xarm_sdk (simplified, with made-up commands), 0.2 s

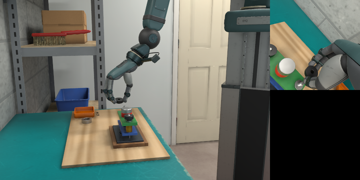R 474 -378 130, 1 -1 -100, 72 -69 2, 23, tips 16 27 124, 24 65 125, 7 65 125. Base. Camera 1235 104 350, -86 -47 -21, -48 88 -1
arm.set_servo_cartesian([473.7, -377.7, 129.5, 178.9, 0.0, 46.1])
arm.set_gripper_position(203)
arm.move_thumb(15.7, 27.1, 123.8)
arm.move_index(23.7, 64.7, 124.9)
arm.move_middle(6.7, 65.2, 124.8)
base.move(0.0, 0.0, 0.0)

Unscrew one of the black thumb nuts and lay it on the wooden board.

arm.set_servo_cartesian([512.0, -406.5, 125.0, 178.9, 0.0, 46.6])
arm.set_gripper_position(70)
arm.move_thumb(16.2, 39.1, 120.6)
arm.move_index(22.8, 58.6, 123.4)
arm.move_middle(6.4, 59.5, 122.8)
base.move(0.1, 0.0, 0.0)
